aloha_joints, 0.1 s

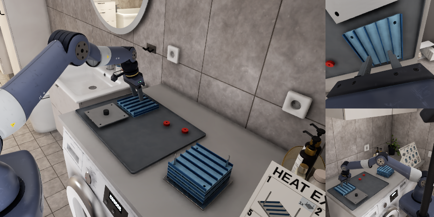R joints -38 74 30 -7 63 28, 641 415 66, 25 4 -97, -20 98 -1, 48. Torso joints 588. Base. Camera 239 -547 618, 42 75 -51, 88 -47 5
[-0.655, 1.293, 0.517, -0.129, 1.106, 0.494, 0.43, 0.588, 0.000, 0.000, 0.000]

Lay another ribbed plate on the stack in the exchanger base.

[-0.657, 1.313, 0.525, -0.132, 1.078, 0.500, 0.43, 0.588, 0.000, 0.000, 0.000]
